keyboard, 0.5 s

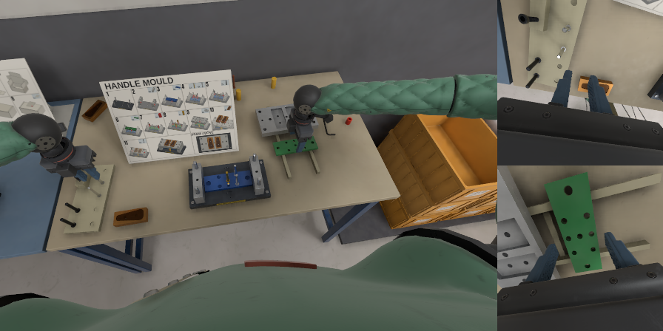R 179 745 538, 0 100 1, 19 1 -98, 74. L -474 649 338, 0 100 0, 99 0 15, 26. Base. Head -9 60. Camera 1655, 0 87 50, 100 0 0

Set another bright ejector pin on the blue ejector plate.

R> w1 L> a39 f41 s2
